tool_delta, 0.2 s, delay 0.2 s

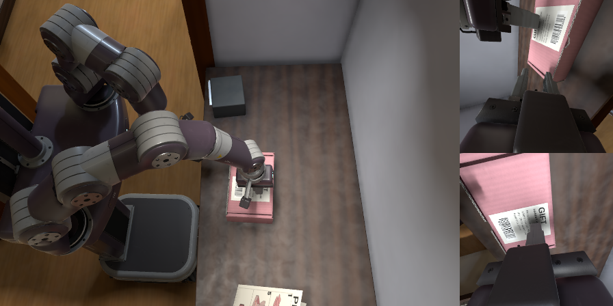R 22 1033 370, 12 99 -1, 99 -12 -8, 0. L -70 1001 469, 84 53 -7, -53 85 4, 34. Base. Camera 1119, -6 90 43, 100 6 0

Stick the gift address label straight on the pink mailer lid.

R501481512500500500500 L418476498500499499506 B500500500
